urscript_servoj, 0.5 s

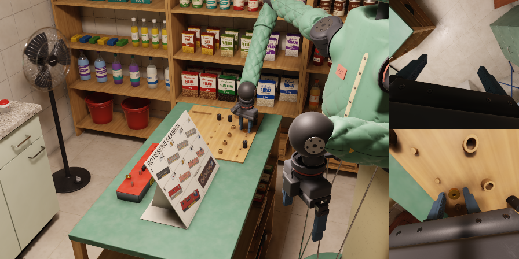R joints 55 98 -108 134 -130 50 17, 299 -522 29, 0 0 -100, 54 -84 0, 38. L joints 115 76 -105 101 98 -98 25, 694 580 486, 0 0 -100, 0 100 0, 110. Torso joints 888. Base. Camera 1138 1199 1135, -27 -82 -50, -94 33 -3
servoj([0.9528, 1.7154, -1.8850, 2.3321, -2.2647, 0.8813, 0.2944]) # right
rq_move(167) # right
servoj([2.0152, 1.3224, -1.8336, 1.7688, 1.7082, -1.7125, 0.4425]) # left
rq_move(0) # left
set_torso([0.888])
set_base([0.000, 0.000, 0.0000])

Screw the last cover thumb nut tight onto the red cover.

servoj([0.9472, 1.7061, -1.8897, 2.3239, -2.2731, 0.8738, 0.3022]) # right
rq_move(255) # right
servoj([2.0159, 1.3236, -1.8333, 1.7706, 1.7080, -1.7131, 0.4431]) # left
set_base([0.000, 0.000, -0.0003])
